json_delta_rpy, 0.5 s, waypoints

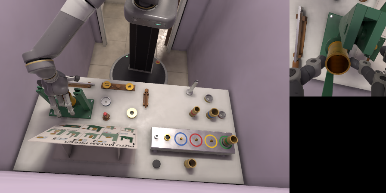R 646 -287 967, 1 0 -100, 94 33 1, 44, tips 0 -34 175, 30 95 176, 0 32 178, -30 95 176. Base. Camera 951 95 1771, -43 0 -90, -17 98 8

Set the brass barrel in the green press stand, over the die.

{"arm": {"position": {"x": -0.1, "y": -1.0, "z": -1.3}, "rotation": {"roll": 0.1, "pitch": 0.2, "yaw": -57.0}, "grip": 0.19, "thumb": {"thumb_x": 0.0, "thumb_y": 27.6, "thumb_z": -9.7}, "index": {"index_x": 0.0, "index_y": -0.3, "index_z": 0.1}, "middle": {"middle_x": 0.0, "middle_y": -41.6, "middle_z": -18.0}, "ring": {"ring_x": 0.0, "ring_y": -0.3, "ring_z": 0.1}}, "base": {"forward": -0.1, "left": 0.0, "turn_left": 0.0}}
